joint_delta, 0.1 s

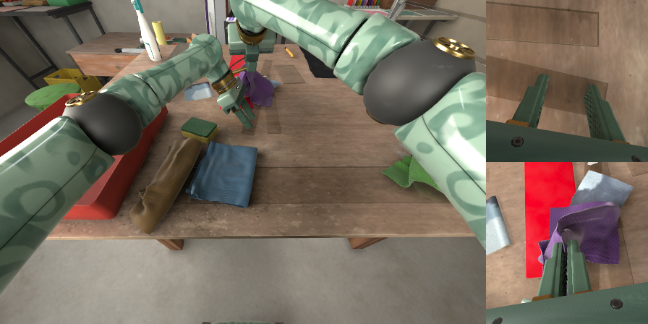R joints 121 -2 -82 43 85 -86 69, 819 -19 157, 67 1 -74, 4 -100 3, 4. L joints 110 -1 -80 29 141 -99 -43, 711 -21 22, -10 -54 -84, -98 19 0, 41. Torso joints 105. Base. Head 0 50. Camera 263 0 346, 64 0 -77, 0 -100 0

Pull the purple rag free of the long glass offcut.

R500503499505498501503502 L499497499495500498499501
